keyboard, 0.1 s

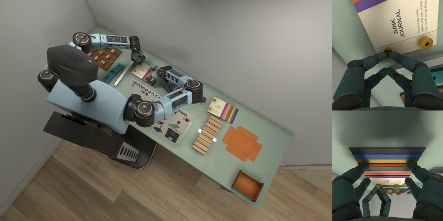R -125 1219 648, -48 82 32, -54 0 -84, 69, tips 18 -43 131, 19 43 131, -19 44 131, -19 -44 131. L -226 1209 765, -4 100 6, -79 1 -61, 4, tips 20 11 129, 19 -9 129, -19 -4 129, -19 5 130. Base. Camera 2009, -2 95 30, 100 2 0

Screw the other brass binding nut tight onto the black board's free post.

R> z4 L> d2 w1 e7 x4
